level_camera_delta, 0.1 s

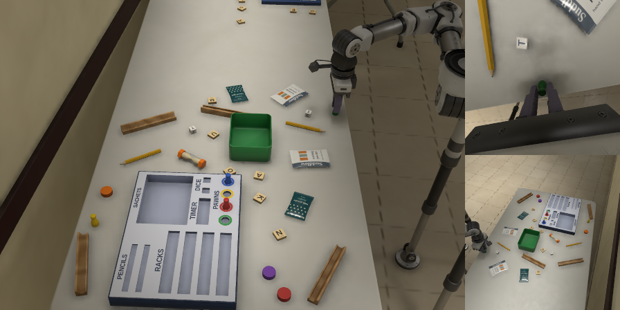R 329 1026 1308, 0 100 0, 2 0 100, 19. Base. Camera 1056, 0 69 73, 100 -1 0

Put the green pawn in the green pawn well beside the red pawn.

R500500500500500500481 B500500500
